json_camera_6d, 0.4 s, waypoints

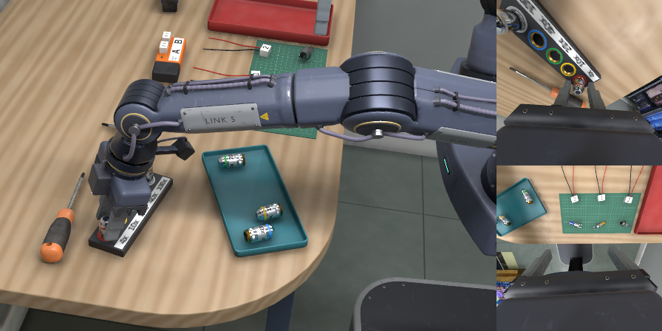R 124 -268 1401, -7 75 66, 6 -66 75, 110. L -213 87 1245, -32 72 62, 38 69 -61, 32. Camera 944, 7 -75 -66
{"right": {"position": [0.124, -0.268, 1.401], "rotation": [-0.996, -0.091, 0.004, 0.063, -0.659, 0.750], "gripper": 0.110}, "left": {"position": [-0.213, 0.087, 1.245], "rotation": [0.869, -0.035, 0.493, 0.376, 0.694, -0.614], "gripper": 0.032}}

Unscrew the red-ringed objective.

{"right": {"position": [0.124, -0.268, 1.401], "rotation": [-0.996, -0.091, 0.003, 0.063, -0.658, 0.750], "gripper": 0.110}, "left": {"position": [-0.214, 0.087, 1.246], "rotation": [0.942, 0.168, 0.291, 0.105, 0.674, -0.731], "gripper": 0.026}}
